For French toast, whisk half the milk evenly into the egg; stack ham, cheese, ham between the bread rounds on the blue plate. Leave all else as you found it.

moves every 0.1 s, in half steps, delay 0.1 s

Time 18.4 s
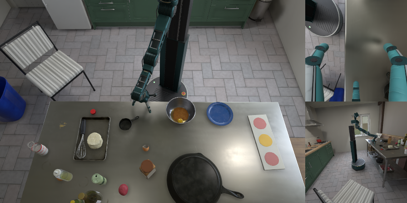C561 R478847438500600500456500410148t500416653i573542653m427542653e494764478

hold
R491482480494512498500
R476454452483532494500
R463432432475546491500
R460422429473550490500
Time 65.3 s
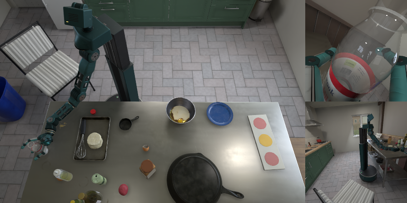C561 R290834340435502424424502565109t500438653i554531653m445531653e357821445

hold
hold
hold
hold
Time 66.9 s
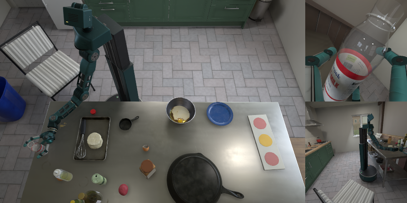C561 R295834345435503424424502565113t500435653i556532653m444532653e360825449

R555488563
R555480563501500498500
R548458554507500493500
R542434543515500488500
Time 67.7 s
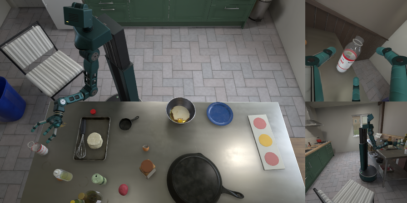C561 R313814365436523426424501565115t500434653i557533653m443533653e373835464

R512440515515500488500
R506476506506500494500
hold
hold
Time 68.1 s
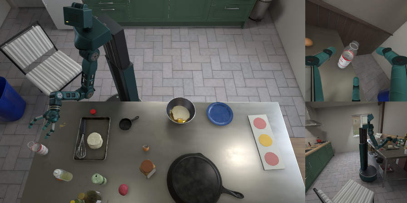C561 R315804368438534429424501565115t500434653i557533653m443533653e367832457

R498500499500500500500
hold
hold
hold
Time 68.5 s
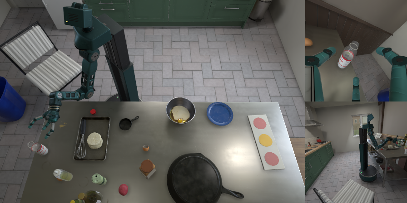C561 R315804368438534429424501566115t500434653i557533653m443533653e367831457

hold
hold
B499500497
B496500491
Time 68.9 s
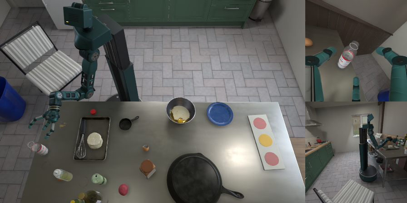C561 R315804368438534429424501566115t500434653i557533653m443533653e367831457

B491500483
B487500477
B484500471
B480500465
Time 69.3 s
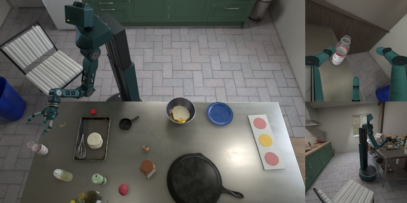C561 R309804377434534433429501570115t500434653i557533653m443533653e367831461

B477501458
R499500502 B473501452
B471501447
R501498503 B468501442
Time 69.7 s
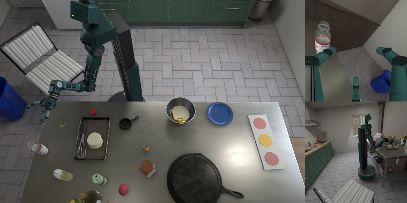C561 R299804399425534444440501580115t500434653i557533653m443533653e369831473

B466501436
B463501431
B462502425
R502498501500502500500 B461502421
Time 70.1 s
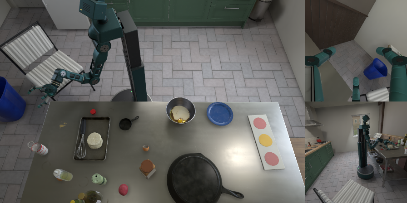C561 R293804432415534460457501590115t500434653i557533653m443533653e375831489

B459502418
R500500500 B458502416
B458503413
B458503412
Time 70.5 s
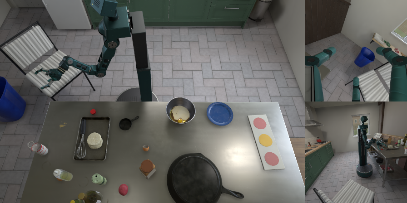C561 R294804471408534482481501598115t500434653i557533653m443533653e387831507

B458503414
B459503415
B460503417
B462503420
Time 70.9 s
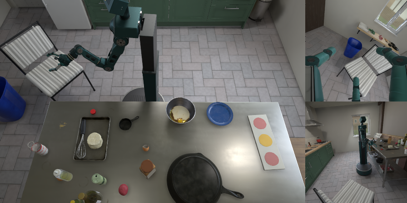C561 R304804511406534505506501600115t500434653i557533653m443533653e404831522

B463502423
B466502429
B468502433
B470502437
